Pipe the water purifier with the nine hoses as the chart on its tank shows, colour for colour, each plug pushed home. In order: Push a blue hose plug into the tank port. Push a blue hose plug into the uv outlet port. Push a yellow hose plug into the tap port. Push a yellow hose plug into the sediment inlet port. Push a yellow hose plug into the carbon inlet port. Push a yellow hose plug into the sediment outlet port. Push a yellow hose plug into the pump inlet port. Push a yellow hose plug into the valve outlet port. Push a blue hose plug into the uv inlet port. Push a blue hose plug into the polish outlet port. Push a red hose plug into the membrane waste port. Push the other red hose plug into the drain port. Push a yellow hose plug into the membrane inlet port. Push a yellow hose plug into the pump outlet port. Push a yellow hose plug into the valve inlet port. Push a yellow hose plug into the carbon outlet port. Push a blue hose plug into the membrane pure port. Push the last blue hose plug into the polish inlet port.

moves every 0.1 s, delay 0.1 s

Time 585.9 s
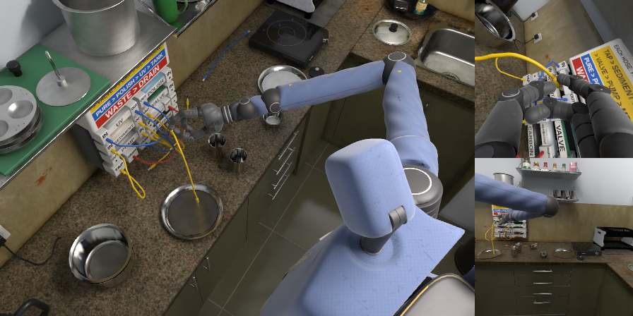C557 R445789473404520479473413542000t500493670i515514677m485474619e634746497

R524524536500488499500
R519530533500487499500
R511537527499486500500
R503542521498486500500e474513504
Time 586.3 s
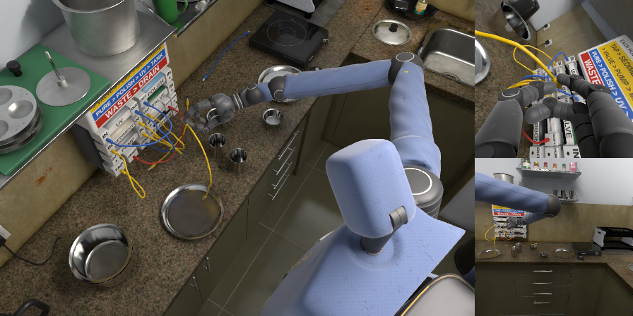C557 R454801487410520462465413536000t500493670i515514677m485474619e636747496

R493546514497486501500e461518505
R486545511497487501500
R479542512497489502500
R473536515497491502500
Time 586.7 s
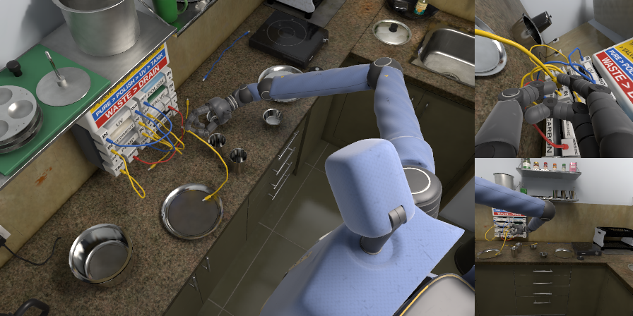C557 R449821493419516444461414533000t500493670i515514677m485474619e618756498

R465523518498494501500
R459510519
R459502513
R462502506
